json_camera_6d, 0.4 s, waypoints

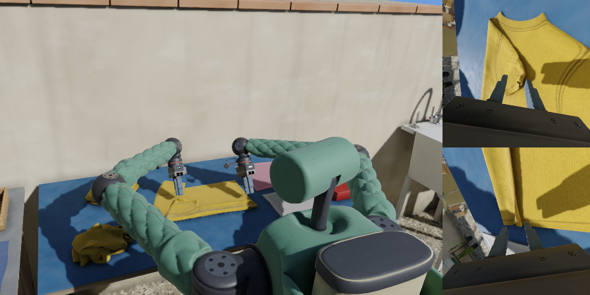R 129 200 1715, 17 98 -11, -36 17 92, 34. L -188 203 1674, 17 98 -11, -36 17 92, 36. Base. Camera 1736, 5 -91 -41
{"right": {"position": [0.129, 0.200, 1.715], "rotation": [-0.917, 0.118, -0.381, -0.359, 0.169, 0.918], "gripper": 0.034}, "left": {"position": [-0.188, 0.203, 1.674], "rotation": [-0.920, 0.113, -0.376, -0.356, 0.165, 0.920], "gripper": 0.036}, "base": [0.000, 0.000, 0.000]}

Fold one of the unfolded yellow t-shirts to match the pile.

{"right": {"position": [0.090, 0.121, 1.786], "rotation": [-0.917, 0.118, -0.380, -0.397, -0.209, 0.894], "gripper": 0.034}, "left": {"position": [-0.226, 0.122, 1.746], "rotation": [-0.918, 0.107, -0.381, -0.396, -0.213, 0.893], "gripper": 0.036}, "base": [0.000, 0.000, 0.000]}
